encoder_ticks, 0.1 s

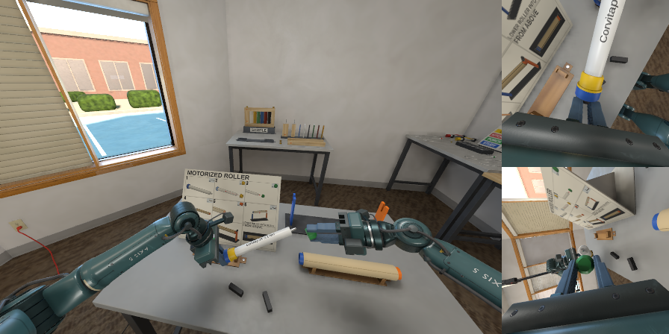R joints 43 54 -51 103 -59 45 19, 477 -108 227, 20 92 -35, 7 -37 -93, 30. L joints 34 42 -41 113 -118 85 -24, 435 148 118, 16 -36 -92, -95 -31 -4, 10. Torso joints 490. Base. Camera 120 14 607, 88 14 -45, 15 -99 0
2532,2664,1469,3217,1379,2563,2265,30,2430,2525,1582,3330,707,3015,1774,10,490,0,0,2048

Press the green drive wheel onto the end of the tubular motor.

2560,2622,1452,3180,1357,2565,2278,0,2428,2527,1585,3332,710,3010,1773,0,490,0,0,2048
